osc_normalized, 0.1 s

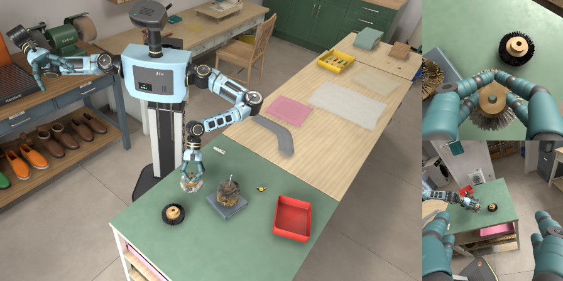R 416 -287 504, 44 78 -44, 78 -58 -25, 112, tips 19 -66 131, 19 66 131, -19 66 131, -19 -66 131. L 502 263 126, 56 5 -83, 9 -100 0, 0, tips 19 10 128, 19 -6 127, -19 -24 131, -19 24 131. Base. Camera 1348 393 1158, -73 -5 -68, -13 99 7

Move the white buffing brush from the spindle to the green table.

[0.000, 0.000, 0.000, 0.000, 0.000, 0.000, -1.00, 0.000, 0.000, 0.000, 0.000, 0.000, 0.000, 0.000, 0.000, 0.000, 0.000, 0.000, 0.000, -0.003, -0.030, -0.096, -0.003, 0.002, -0.032, 0.78, 0.000, -0.015, -0.007, 0.000, 0.015, -0.006, 0.000, 0.023, -0.006, 0.000, -0.023, -0.006, 0.000, 0.000, 0.000]
